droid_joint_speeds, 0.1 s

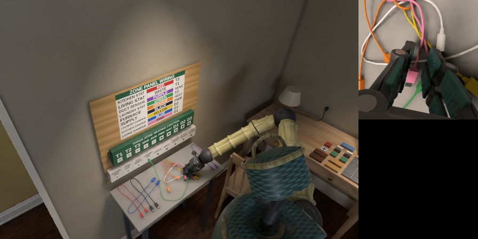R joints 109 29 44 113 -116 -26 -68, 717 -12 45, 31 39 -87, -16 -88 -45, 22. Torso joints 676. Camera -235 454 1332, 72 -29 -63, -34 -94 5

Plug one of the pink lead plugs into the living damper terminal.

[-0.04, -0.02, 0.01, -0.03, -0.03, 0.00, 0.02, 0.80, 0.000]
